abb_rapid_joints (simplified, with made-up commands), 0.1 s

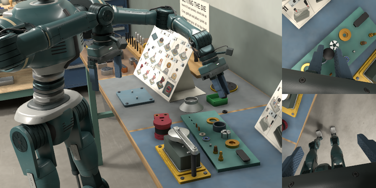R joints 106 41 -87 113 -74 97 -107, 392 -140 328, 0 0 -100, 0 -100 0, 110. L joints 79 45 -85 84 -112 62 33, 620 246 175, 46 -8 -88, -18 -98 0, 23. Torso joints 510. Base. Camera 1213 -1182 832, -51 77 -39, 84 53 -6
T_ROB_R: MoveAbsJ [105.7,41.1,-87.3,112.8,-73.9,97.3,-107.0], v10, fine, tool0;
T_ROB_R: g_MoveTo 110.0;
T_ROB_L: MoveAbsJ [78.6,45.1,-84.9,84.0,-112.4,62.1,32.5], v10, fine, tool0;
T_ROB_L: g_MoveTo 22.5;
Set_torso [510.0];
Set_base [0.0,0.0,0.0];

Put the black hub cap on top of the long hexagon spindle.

T_ROB_R: MoveAbsJ [105.7,41.2,-87.3,112.8,-73.9,97.2,-107.0], v10, fine, tool0;
T_ROB_L: MoveAbsJ [78.6,41.1,-85.0,85.5,-111.8,61.9,30.2], v400, fine, tool0;
T_ROB_L: g_MoveTo 0.0;
Set_base [-0.1,0.1,0.0];
